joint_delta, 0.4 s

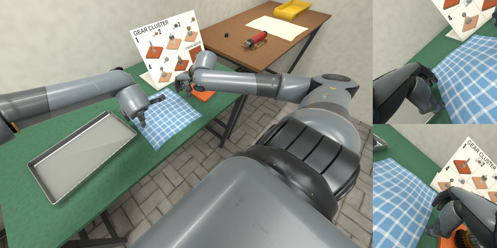R joints -2 80 -13 119 51 -51 39, 536 -395 891, 1 -1 -100, 100 1 1, 49, tips 17 14 124, 27 79 125, 6 80 125, -15 79 121. L joints 94 18 -90 79 -121 71 -89, 532 -144 887, 0 1 -100, -100 -1 0, 49, tips 17 -14 124, 26 -79 125, 6 -80 125, -16 -80 121. Torso joints 632. Base. Camera 107 -49 1377, 45 -38 -80, -65 -76 0

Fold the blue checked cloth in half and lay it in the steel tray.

R511488485493488499502499t500500500i500500500m500500500r500500500 L496491498487496495501501t500500500i500500500m500500500r500500500 B500500500
